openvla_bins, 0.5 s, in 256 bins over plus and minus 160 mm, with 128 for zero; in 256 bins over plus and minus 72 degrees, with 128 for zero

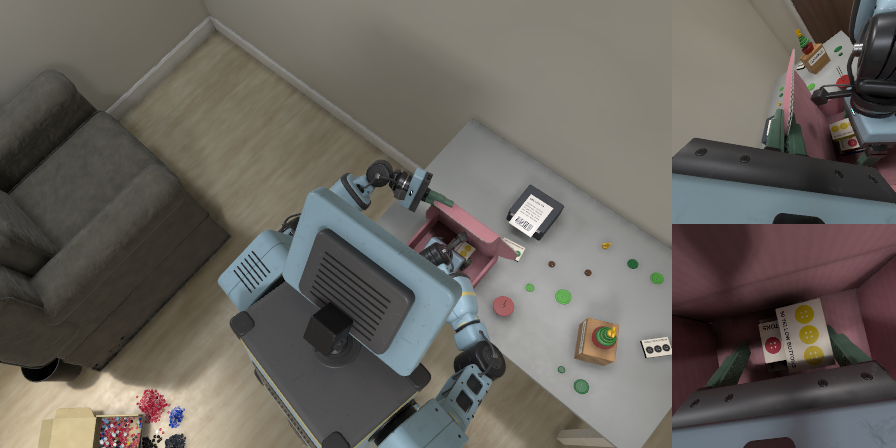R 361 84 1717, 46 -5 89, 73 59 -35, 100. L 310 -53 1548, 90 43 -7, -29 72 64, 3. Base. Camera 1689, -15 -35 -92

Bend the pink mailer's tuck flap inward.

128 128 128 128 128 128 233 129 126 127 116 119 133 0 128 128 128
